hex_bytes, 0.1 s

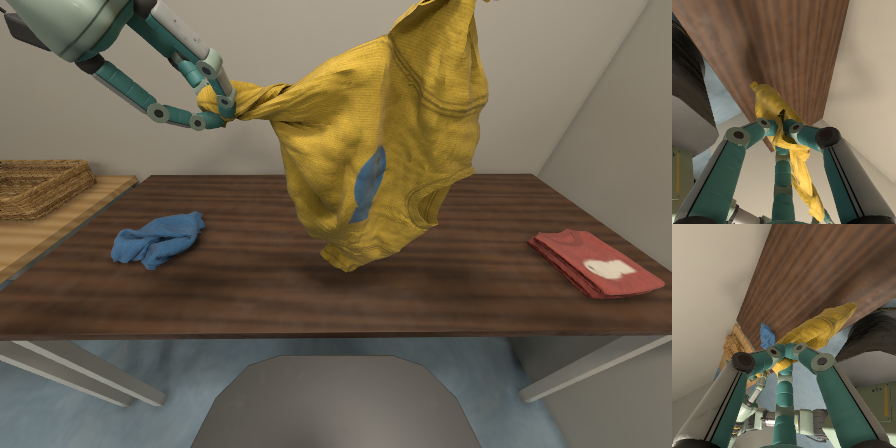R 140 -43 281, -39 77 50, 8 57 -82, 0, tips 0 -5 147, 5 4 148, -8 7 148. L -138 64 281, 42 80 44, -33 -31 89, 3, tips 0 7 147, 7 -7 146, -10 -8 146. Base. Head 0 40. Camera 1293, 0 65 76, 100 0 0

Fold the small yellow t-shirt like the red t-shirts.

7C28A47A77A87CD7CCA0480080080080080080080080080083973D7DD8668047E1B38800800800800800800800800800800800800800800
